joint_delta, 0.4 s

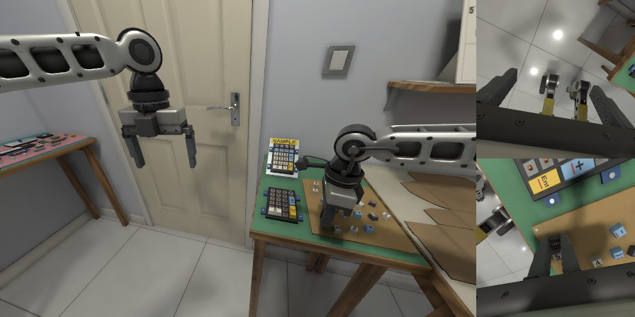R joints 116 51 -118 112 -77 78 -12, 410 -222 27, 0 0 -100, 92 -38 0, 15. L joints 121 37 -101 92 115 -97 54, 447 164 172, 0 0 -100, 0 -100 0, 110. Torso joints 261. Base. Camera 131 0 355, 88 0 -48, 0 -100 0

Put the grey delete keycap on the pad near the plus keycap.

R501431515401542515716485 B500500500
